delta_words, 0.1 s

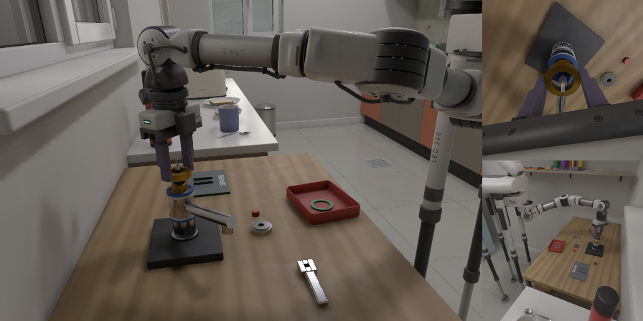R -132 252 637, 0 100 0, 57 0 82, 48. Base. Camera 413, -2 35 94, 100 5 0

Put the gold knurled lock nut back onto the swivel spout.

R down 12 tipaway 0 close 10 B500500500
